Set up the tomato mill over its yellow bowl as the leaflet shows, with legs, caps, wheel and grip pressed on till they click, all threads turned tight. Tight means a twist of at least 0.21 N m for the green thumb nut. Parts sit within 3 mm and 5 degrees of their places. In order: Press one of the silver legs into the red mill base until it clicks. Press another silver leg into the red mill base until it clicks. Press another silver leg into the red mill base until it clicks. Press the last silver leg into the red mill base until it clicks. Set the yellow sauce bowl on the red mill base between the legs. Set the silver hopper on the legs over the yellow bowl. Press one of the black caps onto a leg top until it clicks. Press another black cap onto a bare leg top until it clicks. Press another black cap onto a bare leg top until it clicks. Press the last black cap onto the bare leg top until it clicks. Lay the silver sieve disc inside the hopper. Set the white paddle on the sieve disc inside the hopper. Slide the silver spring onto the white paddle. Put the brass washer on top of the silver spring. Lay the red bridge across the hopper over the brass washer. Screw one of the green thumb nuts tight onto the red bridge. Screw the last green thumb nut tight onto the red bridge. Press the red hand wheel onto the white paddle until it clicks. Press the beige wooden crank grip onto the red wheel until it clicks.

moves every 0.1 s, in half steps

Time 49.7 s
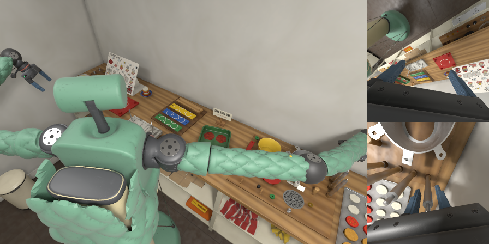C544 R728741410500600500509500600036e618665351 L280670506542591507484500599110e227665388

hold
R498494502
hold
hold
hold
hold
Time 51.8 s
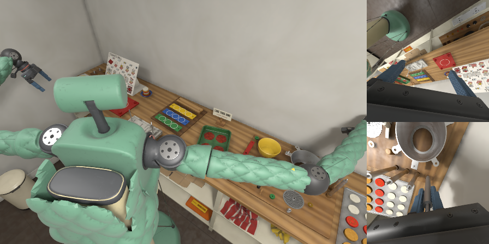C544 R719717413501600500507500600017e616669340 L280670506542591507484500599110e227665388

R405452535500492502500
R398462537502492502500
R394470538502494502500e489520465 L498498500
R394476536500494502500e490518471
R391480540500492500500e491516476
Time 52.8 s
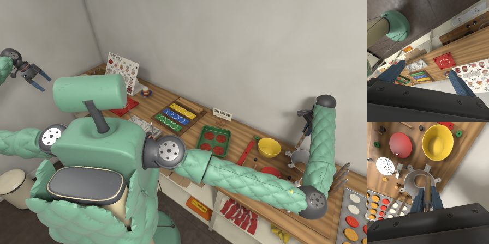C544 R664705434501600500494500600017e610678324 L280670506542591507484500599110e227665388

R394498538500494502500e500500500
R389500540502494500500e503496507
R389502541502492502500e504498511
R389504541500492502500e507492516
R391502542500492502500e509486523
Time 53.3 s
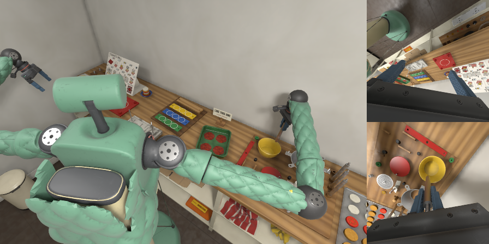C544 R636705445501600500488500599017e611678324 L280670506542591507484500599110e227665388

R391504540500494502500e509490523
R391502540502494502500e511484533
R392502538500492502500e513480535
R389504540500492500500e515476544
R391502540500492500500e516472550
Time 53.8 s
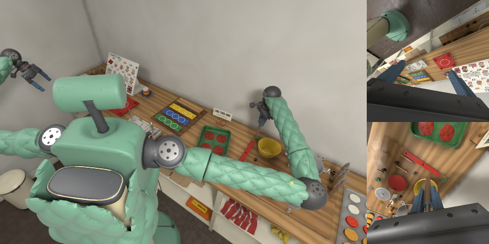C544 R608707456501600500482500598017e613674332 L280670506542591507484500599110e227665388

R391504540500494502500e516472557
R395502541502494502500
R394504538502492502500
R394502538500492502500
R392502538500494500500
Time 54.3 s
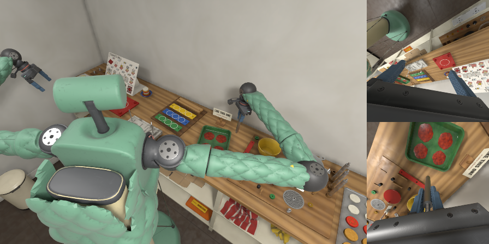C544 R579708467500600500475500597017e617666347 L280671506542591507484500599110e227665388

R393504540500494500500
R394502538502492502500
R394502538502492502500e501454598
R394502538500494500500e500448606
R394502538500494500500e494446613
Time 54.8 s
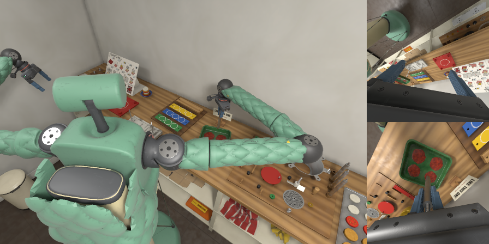C544 R551710478500600500469500595017e618655371 L280670506542591507484500599110e227665388

R398504537500492502500e488456612
R394502538500492502500e480454622
R396504537500494500500e473454623
R398502537502494500500e468458620
R395502539502492500500e461462625
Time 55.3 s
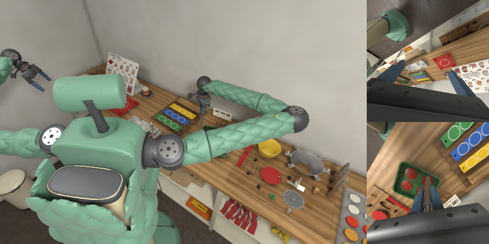C544 R523711488500600500464500593017e613643401 L279671506542590507484500599110e227665388

R395502539500492502500e452464627
R394504538500494502500e446468625
R396502537502494500500e439472622
R396502537502492500500e433476619
R398502537502492502500e428482613
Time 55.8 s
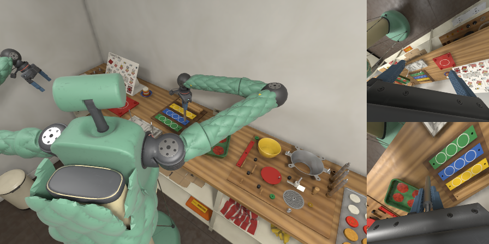C544 R497713498501600500458500591017e599635432 L279671506542590507484500599110e227665387

R396502537500494502500e423484612
R398502537500494500500e418484607
R398502537502492500500e413488602
R395502539502492500500e411494598
R398502537502494500500e411500591
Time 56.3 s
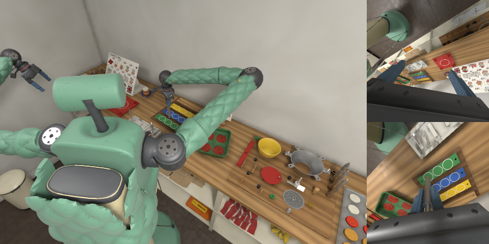C544 R466714510500600500452500588017e578630458 L279671506542590507484500599110e227665387

R398504535500494502500e403502588
R398504535500494502500e403504581
R398504537502492500500e397508578
R395506539502492500500e396510574
R398506537502494500500e395514567
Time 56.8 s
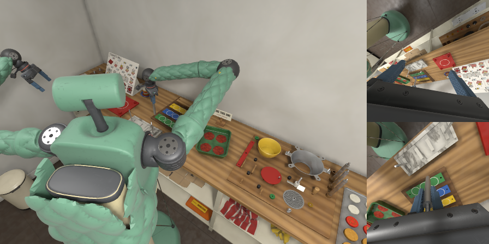C544 R438717521500600500446500584017e553631478 L279671506542590507484500599110e227665387

R395506539502494502500e392516563
R400506538502494502500e394518555
R398506535500492500500e391520552
R398506535500492500500e385522549
R398506537502494500500e386524543
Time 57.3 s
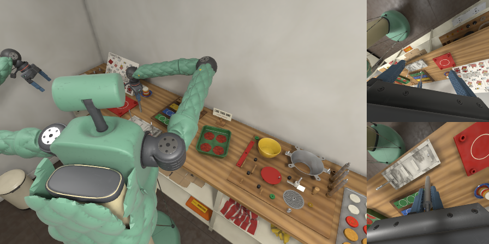C544 R409719532500600500441501581017e526634492 L279671506542590507484500599110e227665387

R398506537502494500500e386524537
R398506537502492500500
R400506538502492502500
R398506537502492502500
R398508537502494500500
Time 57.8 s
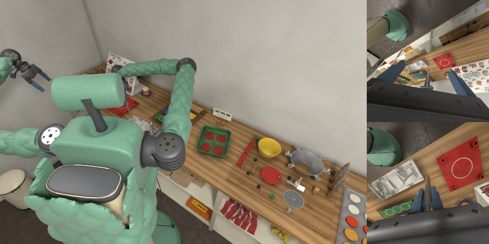C544 R384722541500600500436500577017e499639499 L279671506542590507484500599110e227665387

R400508538502494500500
R418514531502494500500
R438522523
R466524513502498500500e438532501
R489520504e463524500
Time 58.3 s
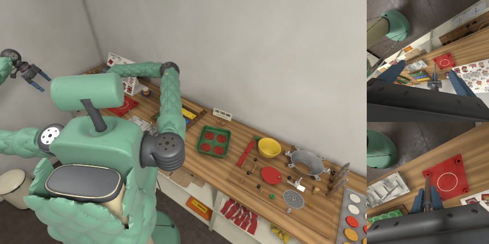C544 R361727550500600500433500574017e477646501 L279671506542590507484500599110e227665387

R500510498e475520501
Re480514500
hold
R502496498
hold
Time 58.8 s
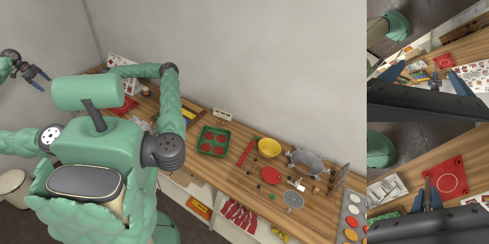C544 R361729550500600501433499574017e476647501 L279671506542590507484500599110e227665387

hold
R505496497
R507498495
R507498495
hold
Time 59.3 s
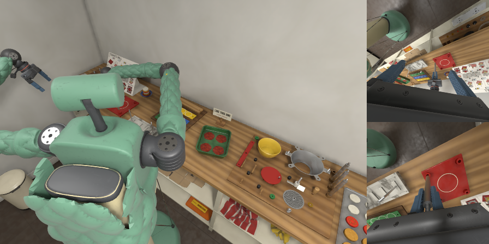C544 R361730550500600501433500574017e477647501 L279671506542590507484500599110e227665387

hold
hold
R503506497
R503518497
R504524499
R502524498
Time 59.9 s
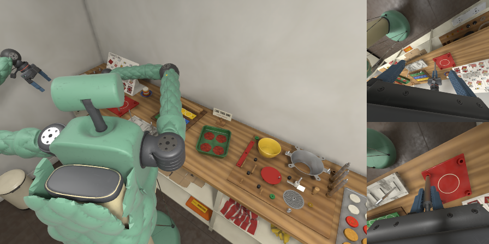C544 R362733550500600501433500574017e477649501 L279671506542590507484500599110e227665387

R502522498
R503520497
R502516498
R502512498
R502504498500500500500
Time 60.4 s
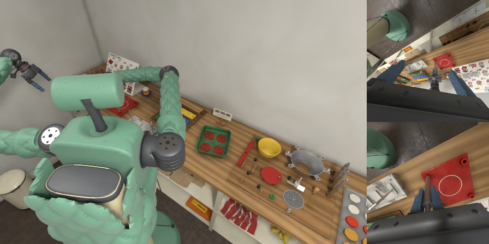C544 R362739550500600500433500574017e476652502 L279671506542590507484500599110e227665387

hold
hold
R502508498
R502514498
R503520497
R503524497
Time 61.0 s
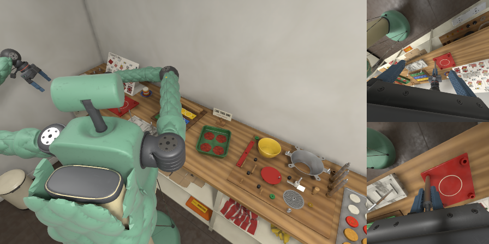C544 R361739550501600500433500574017e476653502 L280671506542590507484500599110e227665388

R502524498
hold
hold
R502512498
R502502498500500502519
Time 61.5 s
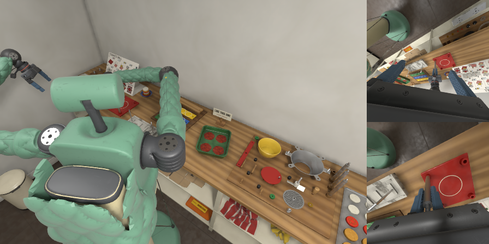C544 R361739550501600500433500574017e475653502 L279671506542590507484500599110e227665388

R503498497
hold
R503492495
hold
hold
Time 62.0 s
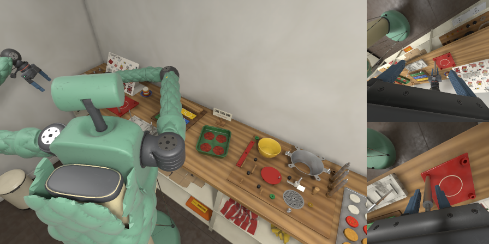C544 R362739550500600500433500574036e476653502 L280671506542590507484500599110e227665387

hold
hold
hold
hold
hold
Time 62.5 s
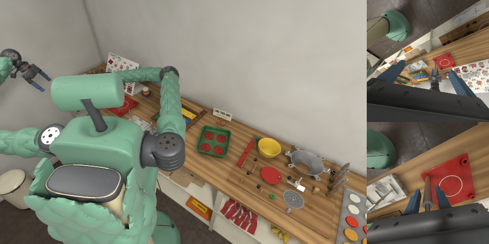C544 R362740550500600500433500574036e476653502 L279671506542590507484500599110e227665387

R501494496
hold
hold
R503498497
hold
R502494498
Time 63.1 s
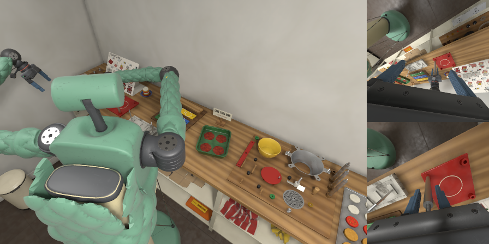C544 R361739550500600500433500574036e476653502 L279671506542590507484500599110e227665387

R502482498
R503464497
R503438497
R503418497
R507402495e491452494
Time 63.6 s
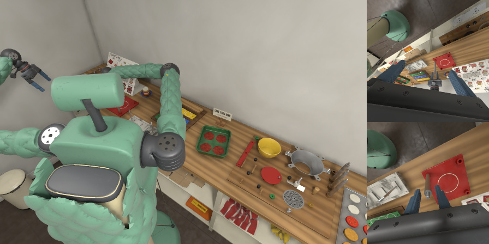C544 R362730550500600500433500574036e478647501 L279671506542590507484500599110e227665387

R517398489e501452494
R550424476500502500500e536462495
R586462461500506500500
R608480456500506500500
R610488454500506500500
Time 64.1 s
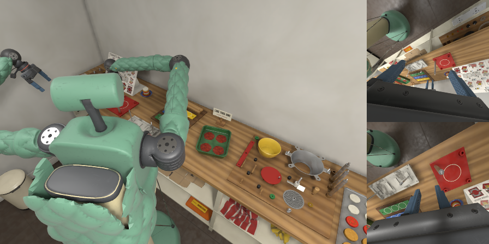C544 R377712543500600501435499576036e495634499 L280671506542590507484500599110e227665388

R608490454498506500500
R605490451498506500500
R607490451498506500500e591488477
R606490453500506500500
R608490454500506498500
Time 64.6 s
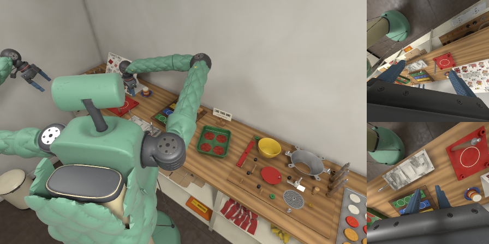C544 R405709531499600501439499579036e524629492 L279671506542590507484500599110e227665387

R609492452498506498500
R611490452498508500500
R608488454e592496454
R609488452500506500500e589494450
R604490453500508500500e583498448
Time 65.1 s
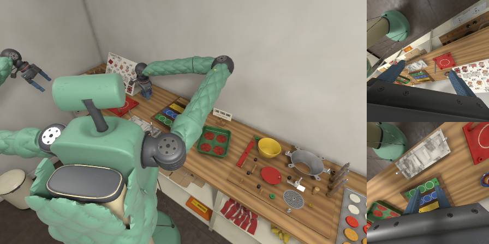C544 R433707519499600501444499583036e551627478 L280671506542590507484500599110e227665387

R604490453498506500500e584502444
R606490453498506500500e585506439
R606494453498506500500e581510436
R606498453500506498500e580514431
R606500453500506498500e577514427
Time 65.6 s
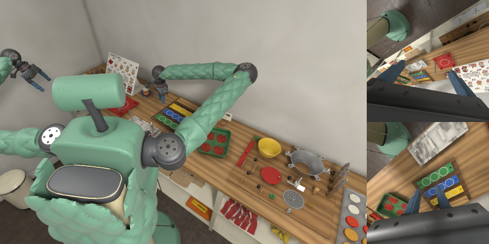C544 R458706509499600500448500586036e576628459 L280671506542590507484500599110e227665387

R606500453500506500500e577514418
R604498453498506500500
R606498453498506500500
R608500454500506500500
R608500454500506500500e565524397
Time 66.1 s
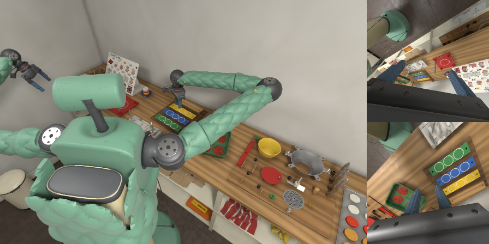C544 R489706495499600500454499589036e598634432 L279671506542590507484500599110e227665387

R606500453500506498500e554522399
R606498455500506498500e551530396
R606500453498506500500e548538392
R604500453498506500500e542538390
R606500453500506500500e532538390
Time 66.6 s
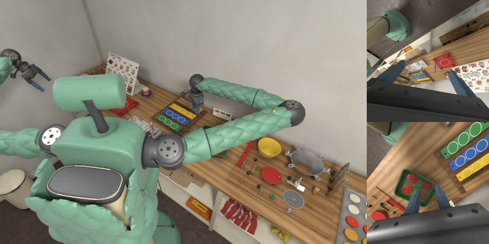C544 R517706484499600500458500591036e613643401 L280671506542590507484500599110e227665387

R606500453500508498500
R608500454500508498500
R606500453500506500500
R606500453500506500500
R609500452498506500500
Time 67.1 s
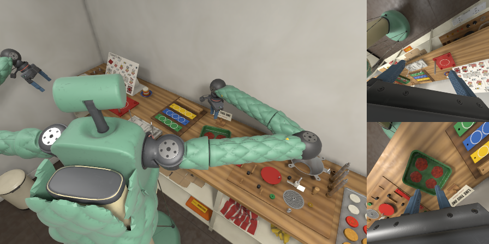C544 R542707473499600501464499593036e618656368 L280671506542590507484500599110e227665388

R606500455498506498500
R606500455500506498500
R606500453500506500500
R606500453500506500500e485546419
R608500454500506498500
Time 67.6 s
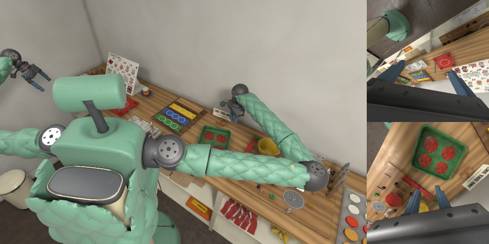C544 R573707460499600500469500595036e616668342 L280671506542590507484500599110e227665388

R611500452500506498500
R611502450500508500500
R604498455500506500500e483526447
R604500455498506498500e485526458
R606500455498506498500e486522462
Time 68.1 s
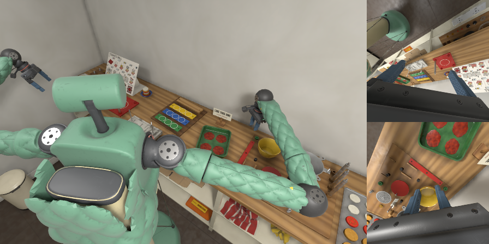C544 R601708447500600500475500597036e611678324 L280671506542590507484500599110e227665388

R604498455500506498500e485516464
R606498453500508500500e486514468
R604500453500506500500e489512477
R604502455500506498500e490508479
R604504453500506498500e492504482
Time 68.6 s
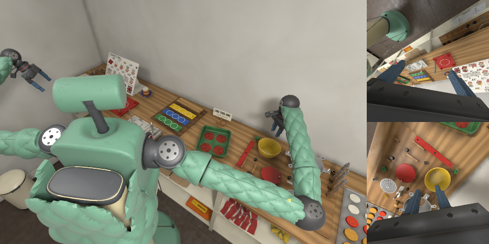C544 R629708436499600500481500598036e606682315 L280670506542590507484500599110e227665388

R604508455500506498500e494502489
R601510456500506498500e496502491
R604508455500506498500e499496496
R604508455498506498500e502498502
R606508455500506498500e504498509
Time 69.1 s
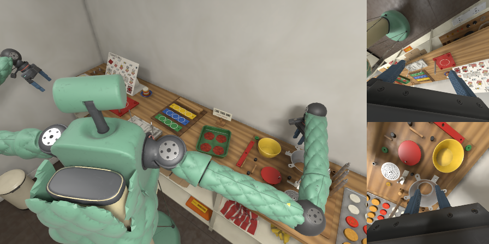C544 R657711424499600500486500599036e605683312 L280670506542591507484500599110e227665388

R603510457500506498500e506496511
R604510453500506500500e508486512
R602508454500506500500e510486519
R602508454498506498500e511486523
R603508457499506496500e514486530
